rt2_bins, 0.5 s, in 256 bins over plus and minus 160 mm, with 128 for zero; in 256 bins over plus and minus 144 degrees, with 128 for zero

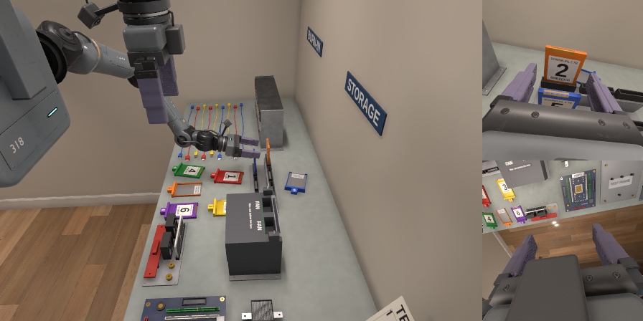R 381 -88 598, 0 0 -100, 0 -100 0, 94. L 557 479 126, 97 1 -23, 1 -100 0, 81. Base. Camera 511 -560 806, -1 82 -58, 100 -1 -4

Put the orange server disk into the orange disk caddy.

0 128 128 128 128 128 128 0 147 128 122 128 128 128 36 128 128 128
